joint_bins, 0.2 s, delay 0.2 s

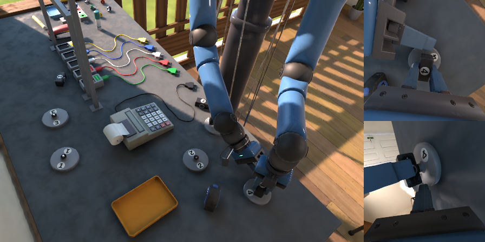R joints -39 22 52 55 -35 -160, 497 258 896, 24 81 -53, -14 -52 -85, 0. L joints 5 19 80 0 -99 -8, 553 257 922, 1 0 -100, 6 100 0, 28. Torso joints 793. Base. Camera 1015 114 1678, -60 -19 -78, -41 91 9

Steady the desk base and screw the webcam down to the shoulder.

128 128 128 128 128 128 0 127 128 128 128 127 38 0 128 128 128 128
